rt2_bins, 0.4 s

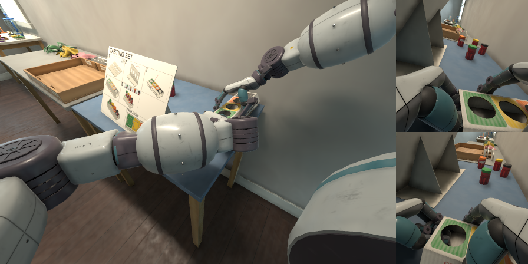R 557 -493 43, -16 39 -91, 97 21 -9, 102, tips 20 -2 154, 31 121 155, 6 121 154. L 562 -435 17, 30 -67 -68, -91 -41 -1, 0, tips 27 -50 152, 26 -66 153, 9 -56 81. Base. Head -40 42. Camera 242 -52 409, 57 -48 -67, -64 -77 0

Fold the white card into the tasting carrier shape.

0 129 128 128 128 128 128 77 128 129 128 128 127 128 128 127 128 128 128 128 128 128 128 255 128 129 128 128 127 129 128 128 127 128 128 128 128 128
